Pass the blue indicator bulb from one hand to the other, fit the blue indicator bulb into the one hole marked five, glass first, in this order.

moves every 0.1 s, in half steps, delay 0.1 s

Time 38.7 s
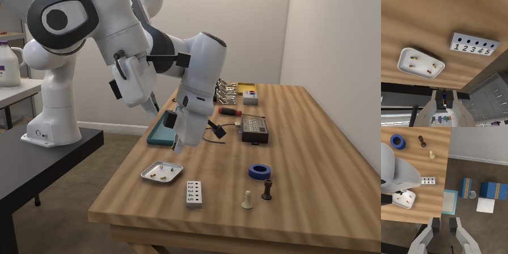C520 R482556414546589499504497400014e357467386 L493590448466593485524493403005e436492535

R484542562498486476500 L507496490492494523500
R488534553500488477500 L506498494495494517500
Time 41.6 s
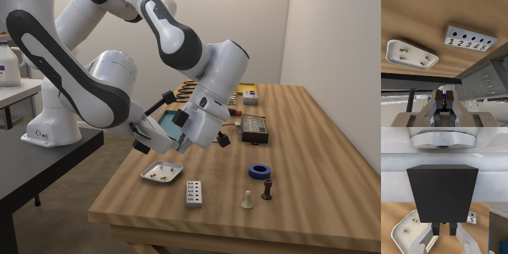C520 R493585445583553521529492405014e386484393 L494589445452585478529492405005e441498536

R503502500
hold
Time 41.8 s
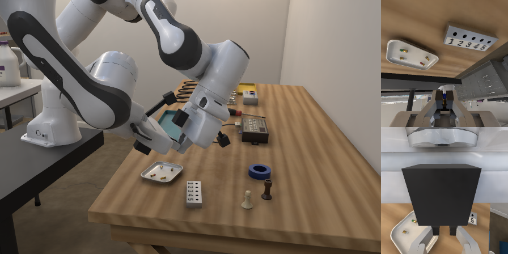C520 R493585445583553521529492405014e387484393 L494589445452585478529492405005e441498536

hold
hold
hold
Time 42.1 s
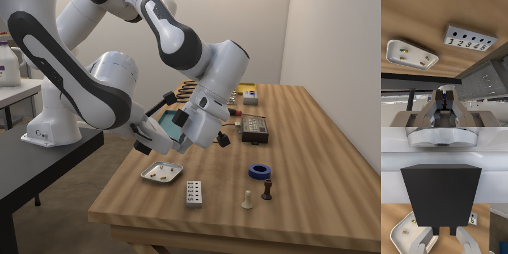C520 R493585445583553521529492405014e387484393 L494589445452585478529492405005e441498536

R500500500500500500495
hold
R500500500500500500495
hold
R500500500500500500497
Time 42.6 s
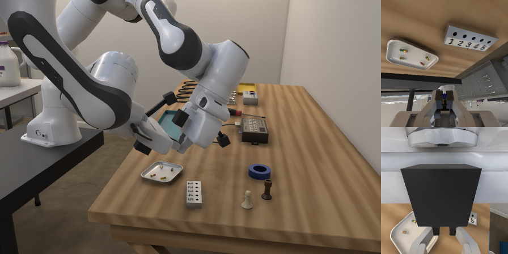C520 R493585445583553521529492405009e387484393 L494589445452585478529492405005e441498536

hold
hold
hold
